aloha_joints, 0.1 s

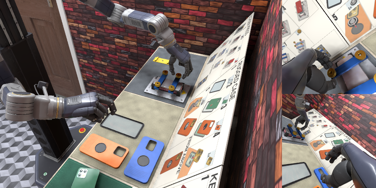R joints 55 -6 -33 116 57 -77 -61, 436 -139 143, 39 35 -85, 63 57 53, 37, tips 15 20 125, 24 73 125, 6 73 125, -10 40 66, -21 39 59. L joints 59 49 -80 88 34 -62 26, 560 265 68, -1 -1 -100, -100 0 1, 34, tips 15 -23 124, 24 -72 125, 6 -72 125, -10 -40 62, -21 -40 57. Torso joints 608. Base. Camera 755 -508 635, -34 67 -66, 91 42 -3
[1.028, 0.863, -1.402, 1.541, 0.589, -1.090, 0.460, 0.36, 0.015, -0.023, 0.124, 0.024, -0.072, 0.125, 0.006, -0.072, 0.125, -0.010, -0.040, 0.062, -0.021, -0.040, 0.057, 0.966, -0.109, -0.572, 2.032, 1.000, -1.341, -1.062, 0.39, 0.015, 0.020, 0.125, 0.024, 0.073, 0.125, 0.006, 0.073, 0.125, -0.010, 0.040, 0.066, -0.021, 0.039, 0.059, 0.608, 0.000, 0.000, 0.000]

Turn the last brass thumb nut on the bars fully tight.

[0.885, 0.788, -1.325, 1.551, 0.255, -1.334, 0.943, 0.36, 0.015, -0.023, 0.124, 0.024, -0.072, 0.125, 0.006, -0.071, 0.125, -0.010, -0.040, 0.064, -0.021, -0.040, 0.058, 0.966, -0.109, -0.572, 2.032, 1.000, -1.341, -1.063, 0.39, 0.015, 0.020, 0.125, 0.024, 0.073, 0.125, 0.006, 0.073, 0.125, -0.010, 0.041, 0.066, -0.021, 0.039, 0.059, 0.608, 0.000, 0.000, 0.000]
